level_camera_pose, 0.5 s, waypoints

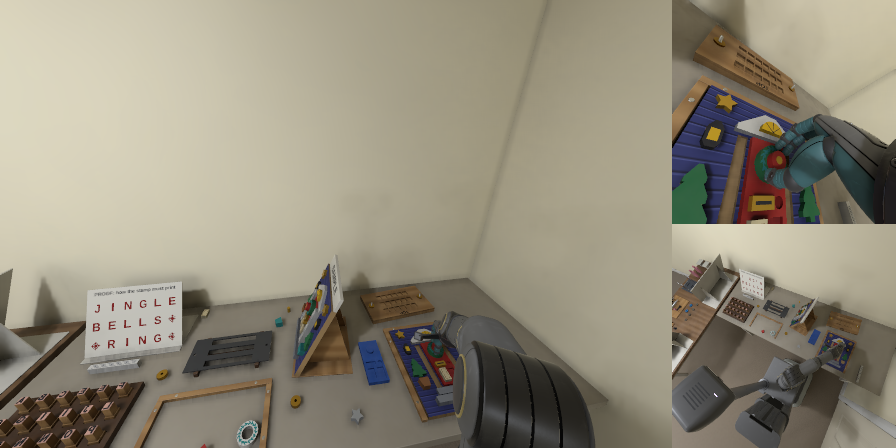R 298 595 473, 0 100 3, 35 -3 94, 28, tips 13 19 104, 20 59 105, 5 61 105. Base. Camera 643, 0 39 92, 100 0 0
R574649368500600503535497594028t500500500i500500500m500500500 B500500500

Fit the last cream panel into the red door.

R574642368500600503535497594030t500499500i500501500 B499501500
